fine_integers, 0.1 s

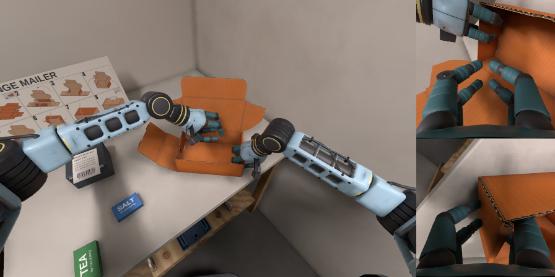R 490 -163 32, 32 22 -92, 12 95 27, 7, tips 18 -13 130, 19 10 129, -19 10 127, -19 -13 129. L 540 -77 139, 13 -74 -66, 2 66 -75, 9, tips 18 13 131, 19 -12 131, -19 -12 131, -19 12 131. Base. Head -6 48. Camera 131 -8 567, 66 -7 -75, -10 -100 0
49006,-16285,3202,2370,28013,3624,718,1849,-1347,12958,1857,991,12857,-1857,1042,12735,-1857,-1283,12927,54010,-7686,13867,-523,27473,-12345,884,1839,1264,13087,1857,-1240,13097,-1857,-1234,13070,-1857,1241,13105,0,0,0,-987,8388

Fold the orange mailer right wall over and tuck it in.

49062,-16268,2986,2396,28022,3641,0,1849,-1070,12894,1857,562,12672,-1857,377,12483,-1857,-985,12866,54103,-12056,13555,-1157,26265,-15206,841,1838,1268,13037,1857,-1201,13088,-1857,-1230,13075,-1857,1239,13110,-12,-2,1,-998,8380
